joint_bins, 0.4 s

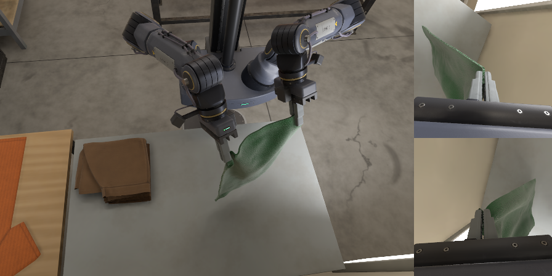R joints 9 28 51 61 -44 75 -83, 592 -133 1345, 55 22 -81, -75 -31 -59, 3. L joints -12 26 48 71 -66 96 -20, 505 82 1345, 54 22 -81, 75 31 59, 3. Torso joints 591. Base. Camera 856 -237 1998, -44 9 -89, 11 99 4

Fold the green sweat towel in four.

129 128 129 127 129 129 126 2 128 127 128 129 129 129 130 4 128 128 128 128
